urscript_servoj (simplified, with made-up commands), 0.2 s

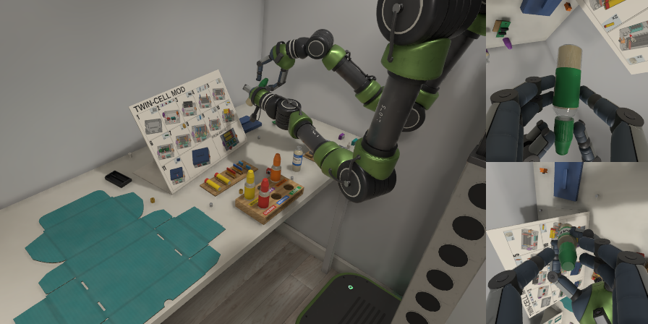R joints -22 9 117 -8 -56 -169, 614 -21 1086, 47 17 -86, -85 -17 -50, 31, tips 0 -24 145, 12 23 147, -12 23 146. L joints -21 -2 99 -87 -15 -37, 637 -8 1040, 74 -62 -27, 66 58 48, 24, tips 0 21 145, 12 -21 146, -12 -19 146. Torso joints 697. Base. Camera -121 891 1545, 55 -61 -57, -73 -69 3
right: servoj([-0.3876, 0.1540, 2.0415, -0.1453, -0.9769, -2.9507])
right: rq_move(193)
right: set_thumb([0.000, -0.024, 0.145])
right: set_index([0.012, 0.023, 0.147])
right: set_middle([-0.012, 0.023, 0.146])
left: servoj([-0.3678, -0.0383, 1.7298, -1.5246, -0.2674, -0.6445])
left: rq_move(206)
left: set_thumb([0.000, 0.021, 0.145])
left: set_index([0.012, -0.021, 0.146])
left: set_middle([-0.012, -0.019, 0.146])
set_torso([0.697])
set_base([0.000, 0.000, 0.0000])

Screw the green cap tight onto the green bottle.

right: servoj([-0.3969, 0.1626, 2.0316, -0.1696, -0.9859, -2.9181])
right: rq_move(225)
right: set_thumb([0.000, -0.017, 0.145])
right: set_index([0.012, 0.019, 0.147])
right: set_middle([-0.012, 0.013, 0.146])
left: servoj([-0.3683, -0.0380, 1.7298, -1.5243, -0.2687, -0.6445])
left: rq_move(236)
left: set_thumb([0.000, 0.002, 0.137])
left: set_index([0.012, -0.004, 0.140])
left: set_middle([-0.012, -0.003, 0.139])
set_base([0.000, 0.000, -0.0001])
